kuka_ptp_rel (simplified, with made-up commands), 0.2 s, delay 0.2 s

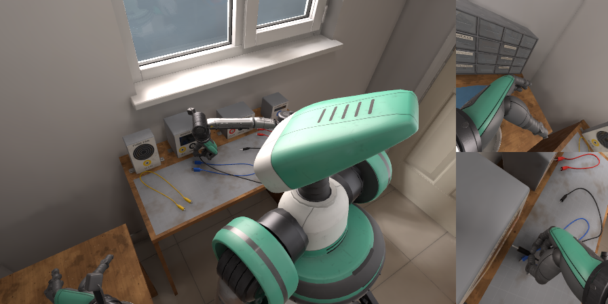R joints 89 17 -76 76 -115 102 -18, 601 -37 798, 23 43 -88, -21 -86 -47, 0, tips 17 37 107, 19 52 108, 6 45 64, -10 42 56, -22 42 51. L joints 5 18 77 143 61 -92 63, 346 484 1005, 80 -38 -46, -41 -91 5, 96, tips 15 12 123, 21 -106 124, 4 -106 125, -13 -107 122, -28 -104 102. Torso joints 157. Base. Camera -48 397 1648, 51 -47 -73, -67 -75 2

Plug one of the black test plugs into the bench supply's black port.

R: PTP_REL {A1 0.30, A2 -0.40, A3 -0.03, A4 -1.42, A5 -0.03, A6 -0.30, A7 -0.94}
